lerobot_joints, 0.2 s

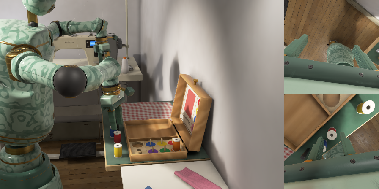R joints 108 62 -104 132 -132 101 -110, 416 -259 78, 12 -7 -99, -49 -87 0, 40. L joints 101 85 -81 126 127 -115 95, 407 391 145, 9 3 -99, 29 -96 -1, 110. Torso joints 239. Base. Camera 327 -1482 619, 14 93 -33, 99 -15 0
{"right_j1.pos": 108.4, "right_j2.pos": 61.8, "right_j3.pos": -103.5, "right_j4.pos": 132.5, "right_j5.pos": -132.4, "right_j6.pos": 100.9, "right_j7.pos": -110.1, "right_grip.pos": 36, "left_j1.pos": 100.9, "left_j2.pos": 85.1, "left_j3.pos": -80.8, "left_j4.pos": 125.9, "left_j5.pos": 127.4, "left_j6.pos": -114.6, "left_j7.pos": 95.5, "left_grip.pos": 100, "t1.pos": 238.8, "forward.pos": 0.0, "left.pos": 0.0, "turn_left.pos": 0.0}

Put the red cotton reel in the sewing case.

{"right_j1.pos": 106.6, "right_j2.pos": 61.5, "right_j3.pos": -104.2, "right_j4.pos": 132.0, "right_j5.pos": -133.8, "right_j6.pos": 99.4, "right_j7.pos": -109.2, "right_grip.pos": 40, "left_j1.pos": 100.9, "left_j2.pos": 85.1, "left_j3.pos": -80.8, "left_j4.pos": 125.9, "left_j5.pos": 127.4, "left_j6.pos": -114.7, "left_j7.pos": 95.5, "left_grip.pos": 100, "t1.pos": 238.8, "forward.pos": 0.0, "left.pos": 0.0, "turn_left.pos": 0.0}
